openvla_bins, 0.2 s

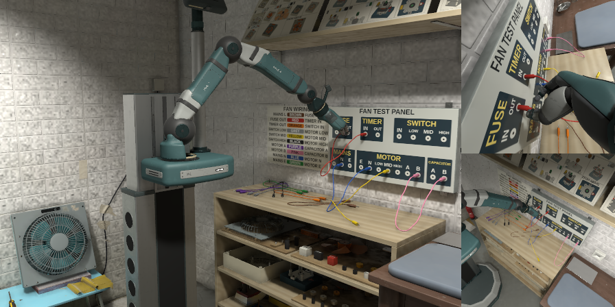R 463 -97 1723, 45 36 82, 54 62 -57, 13, tips 15 27 125, 15 67 125, 6 44 73. Base. Camera 457, -1 -99 -14

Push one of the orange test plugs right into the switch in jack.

108 125 120 117 119 123 35 128 129 128 128 126 128 128 128 129 128 128 128
